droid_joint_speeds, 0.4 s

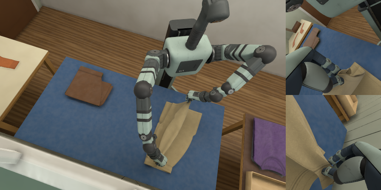R joints 120 26 9 73 -13 -27 -68, 631 -273 115, 9 -10 -99, 64 77 -2, 0, tips 15 32 104, 18 46 105, 3 39 106, -10 38 103. L joints 143 13 39 122 -7 -41 -95, 302 -8 205, 0 0 -100, 64 77 0, 0, tips 9 -27 104, 18 -38 104, 3 -40 106, -11 -39 103. Torso joints 721. Base. Camera 661 -458 1175, -40 14 -91, 18 98 7

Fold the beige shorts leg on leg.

[0.03, 0.04, -0.03, 0.00, -0.03, -0.06, -0.05, 1.00, 0.000, 0.000, 0.000, 0.000, 0.000, 0.000, 0.000, 0.000, 0.000, 0.000, 0.000, 0.000, 0.03, -0.02, 0.08, 0.02, 0.00, 0.04, 0.13, 1.00, 0.000, 0.000, 0.000, 0.000, 0.000, 0.000, 0.000, 0.000, 0.000, 0.000, 0.000, 0.000, 0.000, 0.000, 0.000, 0.000]
